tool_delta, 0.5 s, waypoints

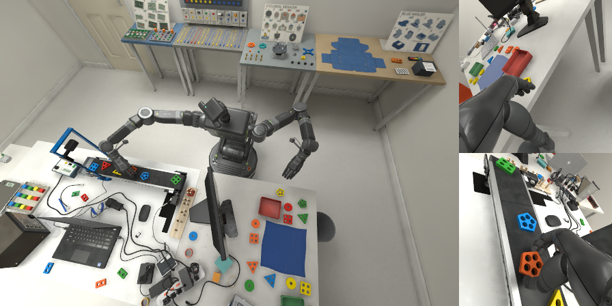R -696 1073 452, 0 100 0, 60 0 -80, 47, tips 15 16 125, 24 77 125, 6 78 125, -10 40 66, -21 39 60. L 358 1090 450, 0 100 -1, 67 0 74, 96, tips 15 12 123, 21 -106 124, 4 -106 125, -13 -107 122, -28 -104 102. Base. Camera 1163, -3 88 47, 100 3 0

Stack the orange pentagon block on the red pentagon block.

R500500500500500500483t501516497i499492499m500493498r500500496l501500496 L500500500500500500500 B500500500
